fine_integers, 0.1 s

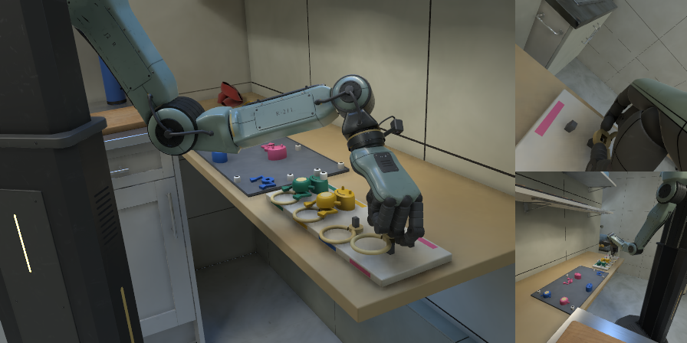R 33 -586 44, -6 9 -99, -77 -64 -1, 11, tips 22 35 129, 23 77 130, 8 54 76, -13 52 68. Base. Camera -778 -619 493, 89 29 -36, 28 -96 -8
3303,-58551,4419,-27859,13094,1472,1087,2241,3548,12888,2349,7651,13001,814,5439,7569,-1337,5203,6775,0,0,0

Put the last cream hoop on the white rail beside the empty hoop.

3296,-58573,3696,-27863,13092,1470,0,2319,4484,12472,2520,6630,12538,817,5399,7590,-1336,5212,6777,4,0,-1
